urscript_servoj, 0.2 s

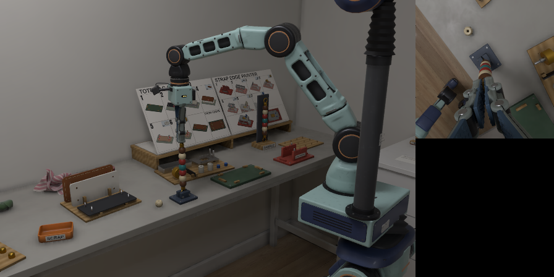R joints -25 31 -7 74 5 75 134, 556 203 237, 0 1 -100, 90 -44 0, 3. Torso joints 330. Base. Camera -505 1171 677, 66 -69 -30, -72 -69 -1
servoj([-0.4375, 0.5459, -0.1202, 1.2898, 0.0793, 1.3031, 2.3405])
rq_move(250)
set_torso([0.330])
set_base([0.000, 0.000, 0.0000])

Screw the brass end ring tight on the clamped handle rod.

servoj([-0.4964, 0.5480, -0.2188, 1.2978, 0.1279, 1.2965, 2.7643])
rq_move(255)
